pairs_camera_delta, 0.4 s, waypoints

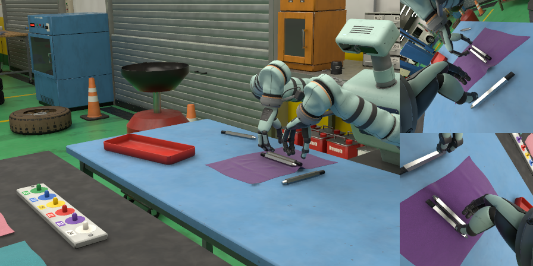R 223 33 1584, 39 78 49, -72 59 -37, 26, tips 13 20 104, 17 59 105, 3 59 105. L 258 52 1418, 3 97 26, 55 20 -81, 31, tips 13 -18 104, 18 -61 106, 4 -61 105. Base. Camera 495, -3 -97 -25

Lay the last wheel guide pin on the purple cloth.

R: position x=-50 y=-52 z=+128 rotation rx=-9.0 ry=-7.9 rz=+7.6 grip=+3 thumb thumb_x=+0 thumb_y=-2 thumb_z=+0 index index_x=+0 index_y=+0 index_z=+0 middle middle_x=+0 middle_y=+2 middle_z=+0 | L: position x=-1 y=-1 z=+1 grip=+1 thumb thumb_x=+0 thumb_y=+0 thumb_z=+0 index index_x=+0 index_y=+0 index_z=+0 middle middle_x=+0 middle_y=+0 middle_z=+0
